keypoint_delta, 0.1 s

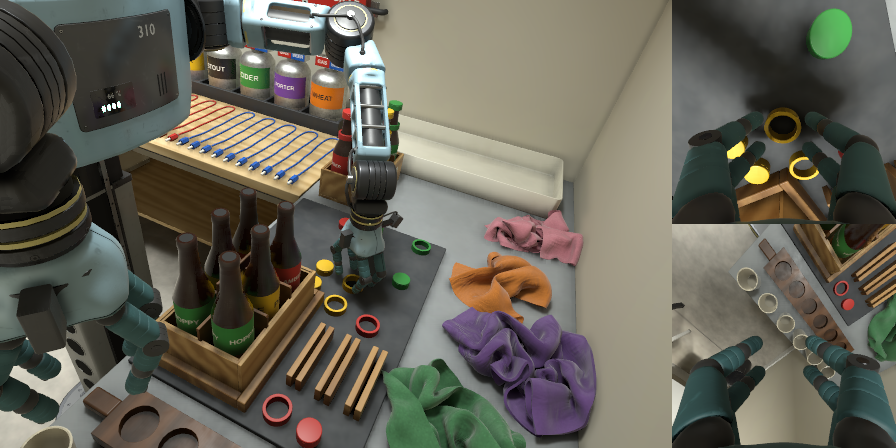R -156 298 189, 0 100 0, 90 0 43, 43, tips 19 -29 131, 19 30 131, -19 30 131, -19 -29 131. L 101 565 608, 0 100 0, 56 0 -83, 42, tips 19 29 131, 19 -29 131, -19 -29 131, -19 29 131. Base. Camera 608, 6 59 81, 99 -11 0

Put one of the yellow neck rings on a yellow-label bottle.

R500500500504500502496500498i500500500m500499500r500499500 L500517500495499507504499493t500497500i500504500m500504500r500496500 B500500500
